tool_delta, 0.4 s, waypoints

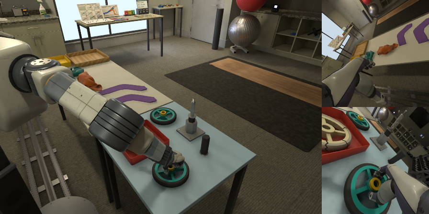R 43 734 634, 0 100 1, 56 -1 83, 40, tips 15 20 124, 25 75 125, 6 75 124, -9 40 61, -21 40 55. L -867 368 1179, 0 100 0, -40 0 -92, 96, tips 15 12 123, 21 -106 124, 4 -106 125, -13 -107 122, -28 -104 102. Base. Camera 765, 0 54 84, 100 0 0

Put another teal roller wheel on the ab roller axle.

R500501439501499528485t503528492i498483497m500486497r499501496l500500498 L500500500 B500500500
